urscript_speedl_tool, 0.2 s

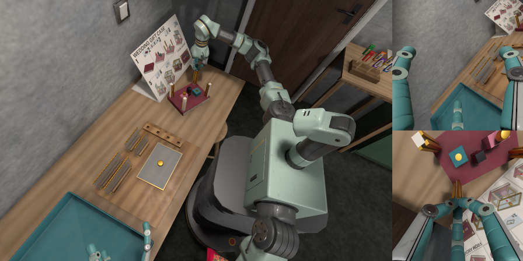R 105 767 835, 0 100 0, -94 1 33, 0, tips 0 -6 148, 7 5 148, -8 5 147. L -130 606 -3, -49 7 87, 87 10 48, 142, tips 0 82 147, 71 -41 147, -71 -41 147. Camera 928, 11 86 49, 99 -13 0

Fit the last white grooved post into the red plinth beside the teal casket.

speedl(in_tool([0.005, 0.001, -0.004, 0.00, 0.00, 0.00]), a=5) # right
rq_move(255) # right
set_thumb([0.000, 0.020, -0.011]) # right
set_index([-0.011, -0.008, -0.006]) # right
set_middle([0.013, -0.002, -0.007]) # right
speedl(in_tool([0.000, 0.000, 0.000, 0.00, 0.00, 0.00]), a=5) # left
rq_move(0) # left
set_thumb([0.000, 0.000, 0.000]) # left
set_index([0.000, 0.000, 0.000]) # left
set_middle([0.000, 0.000, 0.000]) # left
